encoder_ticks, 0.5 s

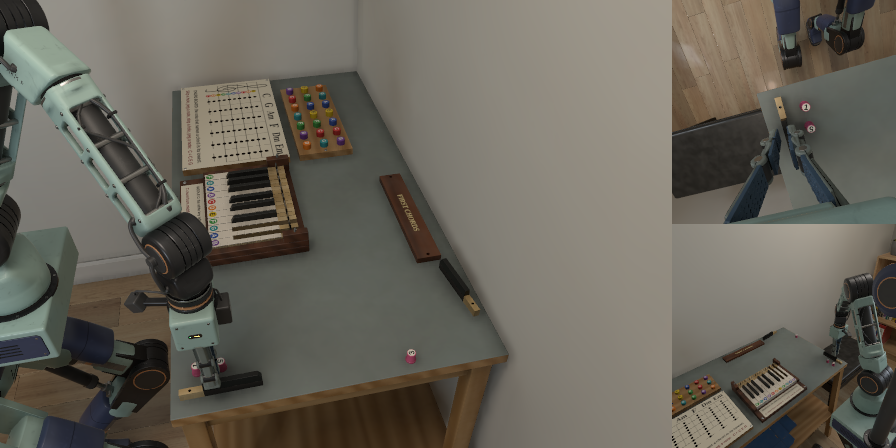R joints -1 21 -40 119 19 46 129, 363 -228 62, -1 0 -100, 0 100 0, 15. Torso joints 222. Base. Camera 458 -790 839, 15 74 -66, 98 -21 -1
2042,2291,1588,3405,2263,2571,3512,15,222,0,0,2048

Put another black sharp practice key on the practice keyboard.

2044,2304,1599,3417,2277,2548,3507,23,222,0,0,2048
